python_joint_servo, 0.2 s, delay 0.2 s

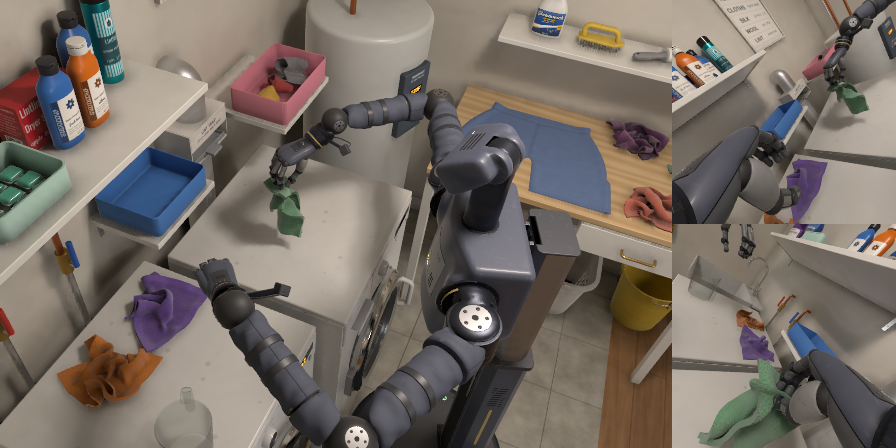R joints 54 89 -55 115 102 -36 -15, 505 -335 1085, 26 18 -95, 78 54 31, 3, tips 17 40 123, 21 59 125, 4 58 124, -13 54 122, -27 57 109. L joints 87 51 -73 96 111 -49 -24, 582 113 1173, 17 -34 -93, -42 83 -37, 42, tips 15 -18 124, 21 -75 126, 4 -76 126, -13 -76 122, -28 -78 110. Torso joints 740. Base. Camera 344 934 2224, 1 -70 -71, -100 -7 6
right.servo_j([0.947, 1.557, -0.951, 2.010, 1.775, -0.622, -0.259])
right.gripper.move(0.003)
right.move_thumb(0.017, 0.040, 0.123)
right.move_index(0.021, 0.059, 0.125)
right.move_middle(0.004, 0.058, 0.124)
right.move_ring(-0.013, 0.054, 0.122)
right.move_little(-0.027, 0.057, 0.109)
left.servo_j([1.514, 0.886, -1.266, 1.676, 1.930, -0.863, -0.413])
left.gripper.move(0.042)
left.move_thumb(0.015, -0.018, 0.124)
left.move_index(0.021, -0.075, 0.126)
left.move_middle(0.004, -0.076, 0.126)
left.move_ring(-0.013, -0.076, 0.122)
left.move_little(-0.028, -0.078, 0.110)
torso.move(0.740)
base.move(0.000, 0.000, 0.000)

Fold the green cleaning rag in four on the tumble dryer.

right.servo_j([0.941, 1.574, -0.938, 1.862, 2.187, -0.843, -0.813])
right.gripper.move(0.000)
right.move_thumb(0.016, 0.046, 0.121)
right.move_index(0.021, 0.055, 0.124)
right.move_middle(0.004, 0.057, 0.124)
left.move_middle(0.004, -0.075, 0.126)
